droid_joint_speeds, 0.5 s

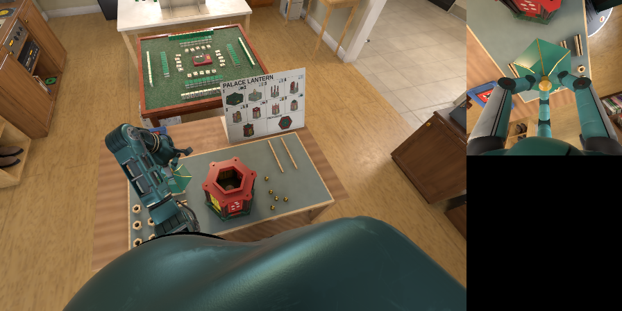R joints 3 27 96 -38 -107 -128, 507 -82 237, -7 2 -100, -30 95 4, 16, tips 0 -15 152, 15 9 152, -14 8 152. Torso joints 812. Base. Head -37 57. Camera 86 -42 893, 43 -33 -84, -60 -80 0

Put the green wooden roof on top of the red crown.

[0.50, -0.21, 0.73, 0.24, -0.03, -0.71, 0.99, 0.000, 0.000, 0.000, 0.000, 0.000, 0.000, 0.000, 0.000, 0.000, 0.000, 0.000, 0.000, 0.000, 0.00, 0.00]
